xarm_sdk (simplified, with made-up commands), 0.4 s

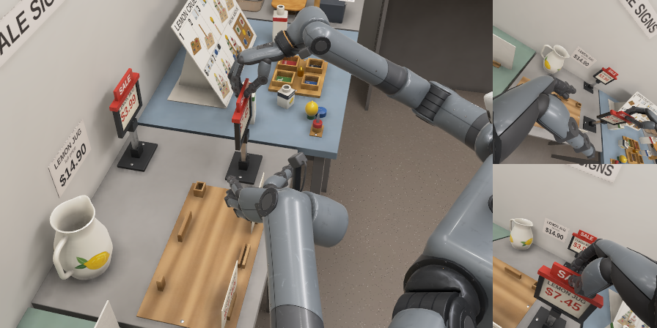R 688 -104 257, 5 38 -92, 84 49 25, 1, tips 18 42 120, 25 60 124, 6 59 123, -13 56 121. L 441 143 320, 50 -79 -36, -70 -61 37, 96, tips 17 13 122, 29 -106 123, 6 -107 125, -18 -107 121. Camera 7 713 1059, 46 -55 -70, -77 -63 -1
right.set_servo_cartesian([687.5, -104.3, 256.8, 165.0, -17.4, 124.8])
right.set_gripper_position(10)
right.move_thumb(17.6, 41.9, 120.4)
right.move_index(24.7, 60.4, 124.1)
right.move_middle(5.6, 58.6, 122.9)
right.move_ring(-13.4, 56.3, 120.8)
left.set_servo_cartesian([441.5, 142.7, 320.2, 134.0, -58.7, -7.5])
left.set_gripper_position(850)
left.move_thumb(16.9, 12.7, 122.0)
left.move_index(29.1, -106.0, 123.5)
left.move_middle(5.6, -106.9, 124.6)
left.move_ring(-18.0, -107.0, 121.0)

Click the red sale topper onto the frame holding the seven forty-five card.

right.set_servo_cartesian([687.7, -105.3, 251.7, 164.5, -17.9, 124.9])
right.set_gripper_position(16)
right.move_thumb(17.6, 40.7, 120.5)
right.move_index(24.7, 61.6, 124.2)
right.move_middle(5.6, 59.6, 123.1)
right.move_ring(-13.4, 57.8, 120.8)
left.set_servo_cartesian([441.2, 142.6, 320.0, 134.0, -58.7, -7.4])
